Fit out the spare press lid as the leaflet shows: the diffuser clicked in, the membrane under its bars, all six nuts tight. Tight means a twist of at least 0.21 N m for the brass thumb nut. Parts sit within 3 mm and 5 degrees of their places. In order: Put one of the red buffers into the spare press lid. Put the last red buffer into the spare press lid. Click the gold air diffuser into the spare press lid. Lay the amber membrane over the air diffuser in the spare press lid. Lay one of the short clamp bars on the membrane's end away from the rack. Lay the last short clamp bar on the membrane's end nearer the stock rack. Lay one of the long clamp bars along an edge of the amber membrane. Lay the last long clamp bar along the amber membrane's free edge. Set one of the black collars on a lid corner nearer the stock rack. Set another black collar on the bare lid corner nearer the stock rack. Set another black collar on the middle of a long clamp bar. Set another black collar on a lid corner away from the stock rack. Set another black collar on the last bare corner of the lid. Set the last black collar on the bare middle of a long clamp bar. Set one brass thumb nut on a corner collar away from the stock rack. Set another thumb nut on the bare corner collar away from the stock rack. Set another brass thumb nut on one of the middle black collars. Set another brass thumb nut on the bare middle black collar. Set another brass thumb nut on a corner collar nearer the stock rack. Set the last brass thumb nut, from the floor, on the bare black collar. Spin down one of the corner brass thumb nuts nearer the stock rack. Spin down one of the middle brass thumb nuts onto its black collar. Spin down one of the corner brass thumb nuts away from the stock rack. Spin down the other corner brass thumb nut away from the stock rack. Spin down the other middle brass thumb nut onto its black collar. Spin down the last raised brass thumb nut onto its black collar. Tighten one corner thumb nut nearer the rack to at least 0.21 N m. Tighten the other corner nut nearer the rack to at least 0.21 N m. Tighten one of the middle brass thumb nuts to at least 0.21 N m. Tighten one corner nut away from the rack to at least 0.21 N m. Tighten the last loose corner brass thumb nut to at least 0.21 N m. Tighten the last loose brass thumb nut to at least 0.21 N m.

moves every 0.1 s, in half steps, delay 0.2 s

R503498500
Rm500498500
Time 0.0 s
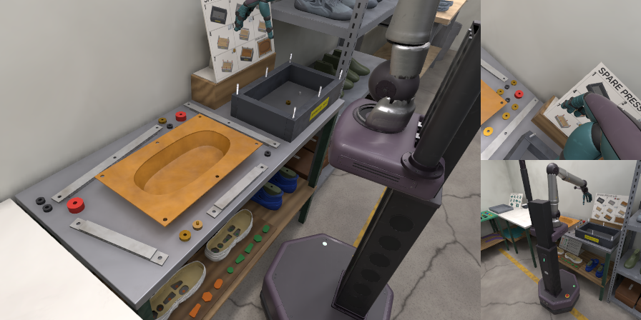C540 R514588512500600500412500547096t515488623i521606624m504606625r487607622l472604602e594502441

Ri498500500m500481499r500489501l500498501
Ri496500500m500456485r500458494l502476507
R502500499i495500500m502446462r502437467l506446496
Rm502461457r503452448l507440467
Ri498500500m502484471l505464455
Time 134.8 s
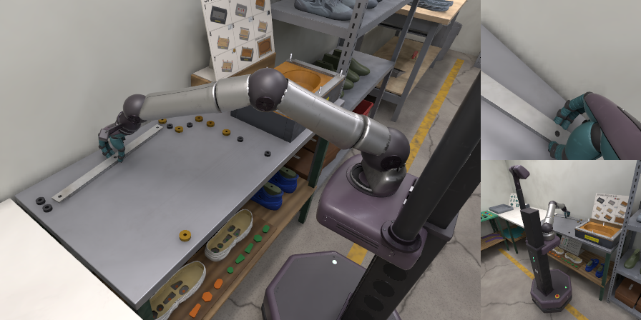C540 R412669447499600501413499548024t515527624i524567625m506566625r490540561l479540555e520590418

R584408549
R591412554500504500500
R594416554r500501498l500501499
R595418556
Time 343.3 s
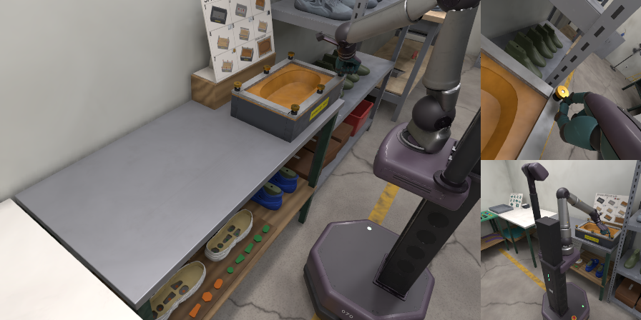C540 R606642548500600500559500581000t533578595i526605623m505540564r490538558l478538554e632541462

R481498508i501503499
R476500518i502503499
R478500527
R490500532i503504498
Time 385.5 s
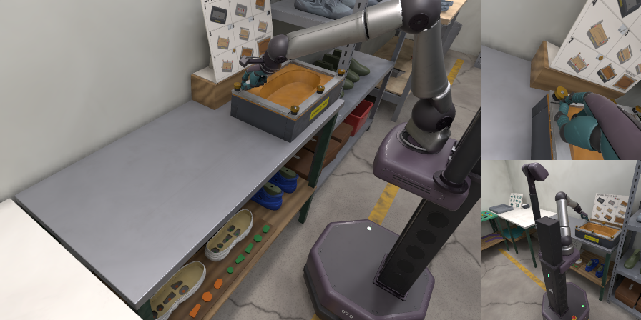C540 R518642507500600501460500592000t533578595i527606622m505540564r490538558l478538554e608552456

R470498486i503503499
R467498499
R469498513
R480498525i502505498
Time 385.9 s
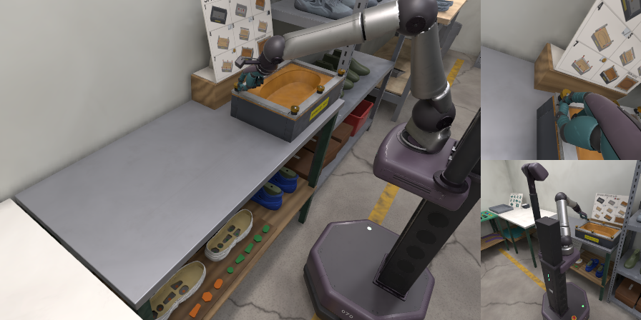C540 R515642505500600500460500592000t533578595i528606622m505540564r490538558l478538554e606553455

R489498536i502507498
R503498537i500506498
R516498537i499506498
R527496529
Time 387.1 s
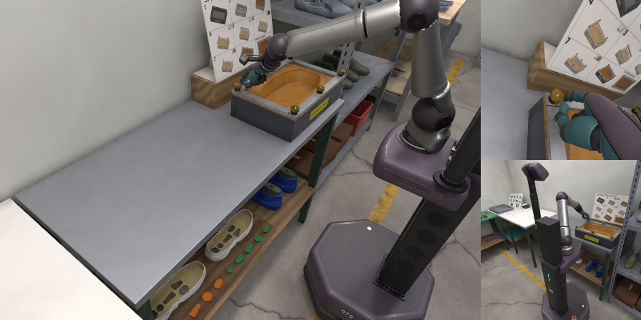C540 R519641510500600501460499592000t533578595i526617619m505540564r490538558l478538554e607552457

R469500482i504493502
R464500494i507494502
R467500510i506498500
R478498524i504500500
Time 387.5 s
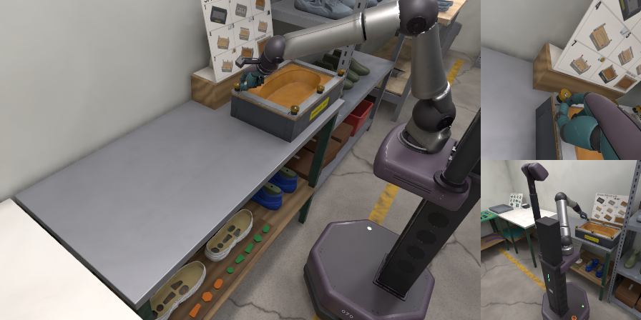C540 R515642505500600501461499592000t533578595i525605623m505540564r490538558l478538554e606553455

R490496532i502501499
R503498534i501504499
R516498534i499504499
R529498531i499506498
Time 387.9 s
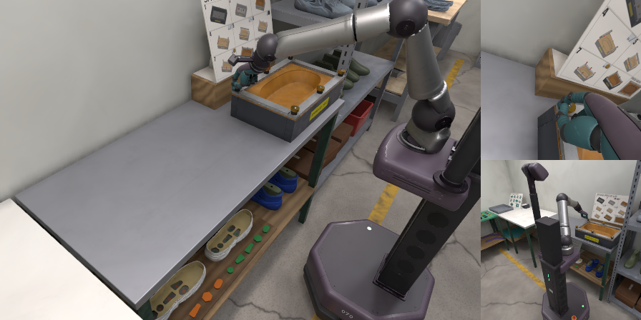C540 R510642508500600500459500591000t533578595i531601623m505540564r490538558l478538554e602556457

R539498522500502500500i495507498
R546498511i493506498
R546498495i490502500
R533500483i494498501
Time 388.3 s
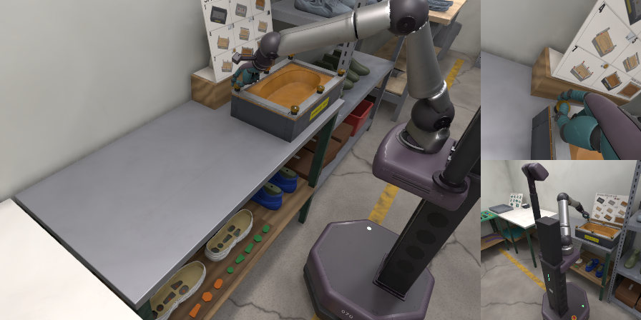C540 R513642513500600500458500591000t533578595i536615618m505540564r490538558l478538554e604555459

R515498484i497498501
Ri499498501
Ri500497502
Ri500496502
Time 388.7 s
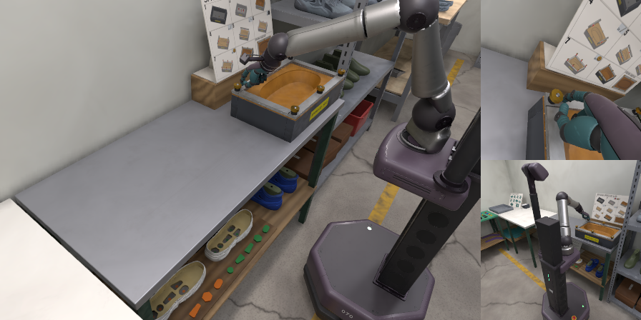C540 R518642511500600500460500591000t533578595i526615619m505540564r490538558l478538554e607552458

Ri500495503
R504498502i501494503
R507498505i501494502
R512494508i502498501
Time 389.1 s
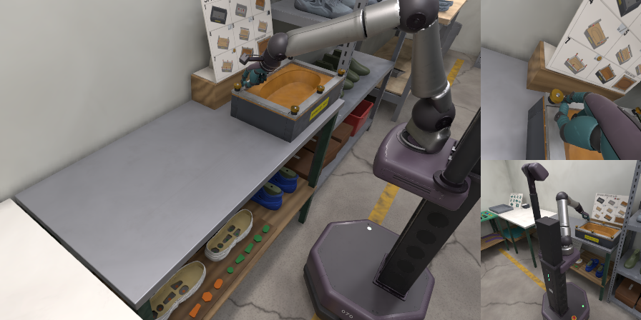C540 R518642511500600500460500592000t533578595i526612621m505540564r490538558l478538554e607552457

R513490510i502498501
R513480512i502501499
R512470511i501501499
R513470515i501503499
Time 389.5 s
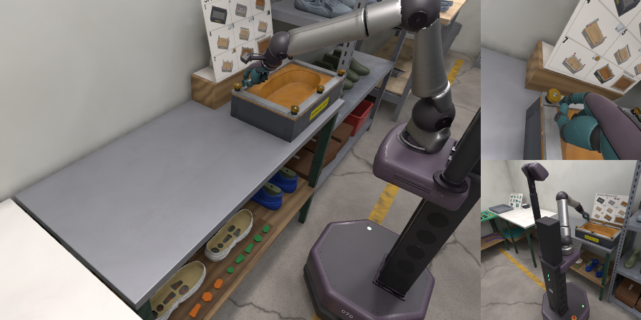C540 R520641512500600500459500591000t533578595i528607623m505540564r490538558l478538554e608552458

R518478521i500502499
R525488529
R527494532
R530498532
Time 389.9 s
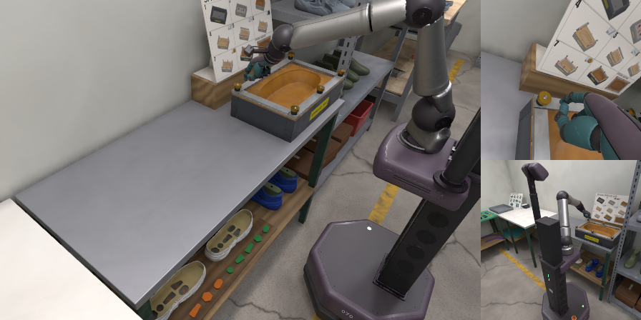C540 R522636515500600500460500591000t533578595i529610622m505540564r490538558l478538554e611550459

R529498533
R529498533
R529498533
R529498533
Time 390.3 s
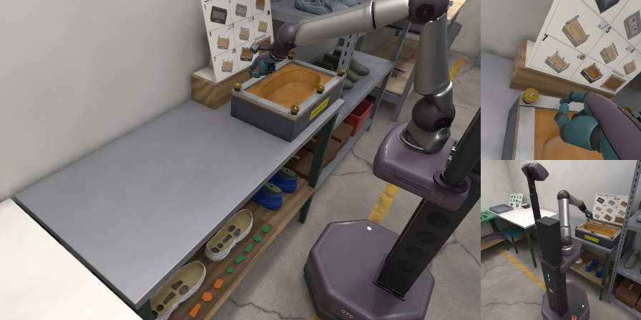C540 R527636521500600500459500591000t533578595i529610621m505540564r490538558l478538554e613548461

R530498532
R529498533
R529498533
R529500533
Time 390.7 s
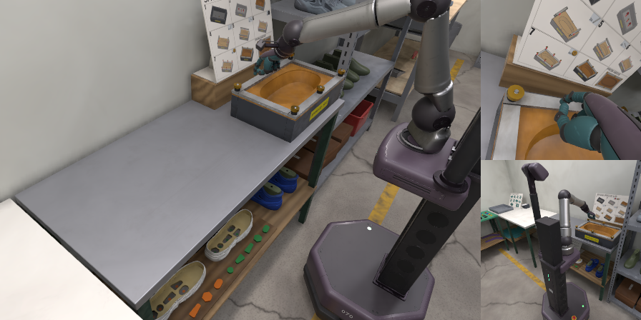C540 R531636527500600500460500591000t533578595i529610621m505540564r490538558l478538554e616547463

R529498533
R530498532
R530498532
R530498532
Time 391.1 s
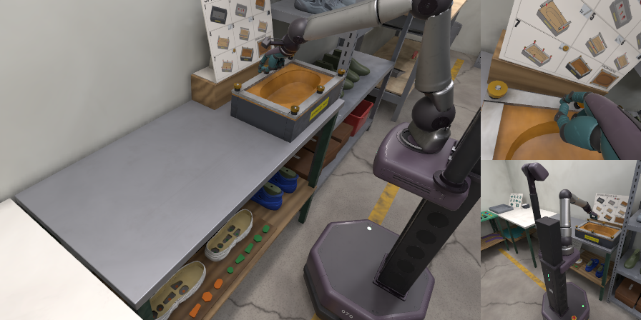C540 R536636532500600500460500591000t533578595i529610621m505540564r490538558l478538554e617546465

R529498533
R529498533
R530500532
R525500526
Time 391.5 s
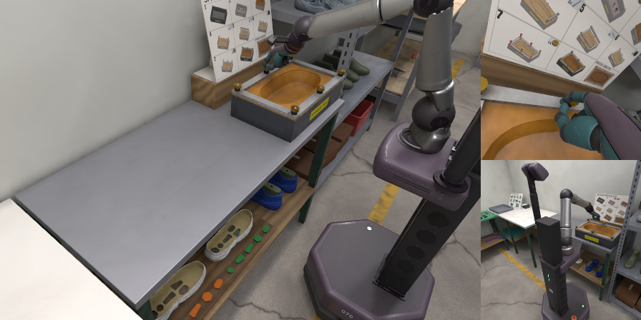C540 R541636538500600500460500591000t533578595i529610621m505540564r490538558l478538554e619545467

hold
hold
hold
R512498511
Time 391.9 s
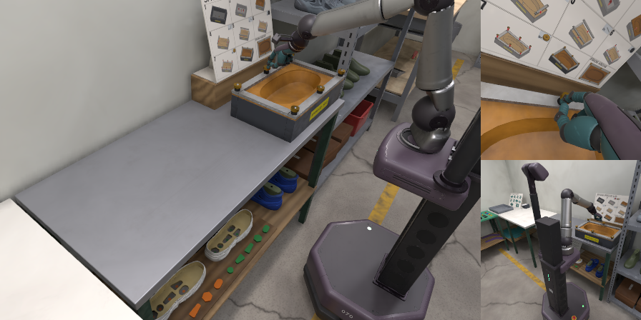C540 R544636542500600500460500591000t533578595i529610621m505540564r490538558l478538554e621545469

R522498523
R529500531
R530502532
R530508529
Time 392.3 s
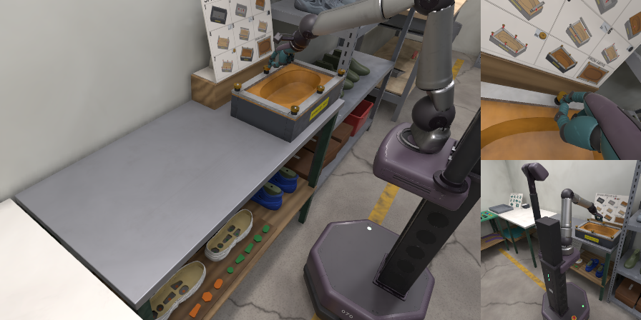C540 R546636545500600500460500591000t533578595i529610621m505540564r490538558l478538554e621545470

R528514526
R518522518
R506528510
R490522495
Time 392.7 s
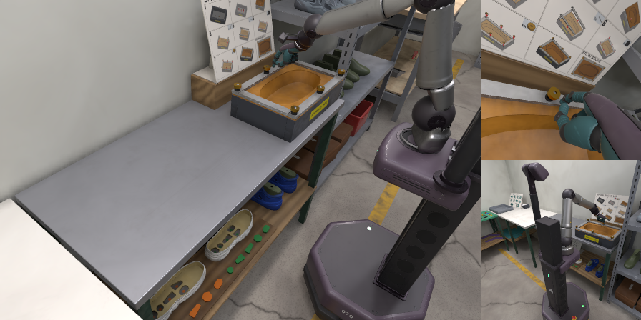C540 R551638550500600500460500591000t533578595i529610621m505540564r490538558l478538554e622544472

R482512482
R475502474
R475500474
R470498481
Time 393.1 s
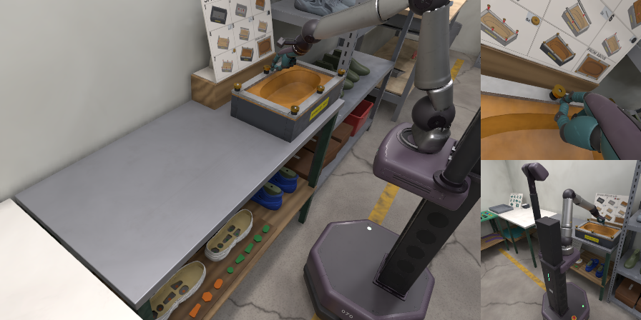C540 R549642549500600500460500591000t533578595i528610621m505540564r490538558l478538554e620546473

R464498489i503501500
R464500504
R470500517i505505498
R482500528i505505498
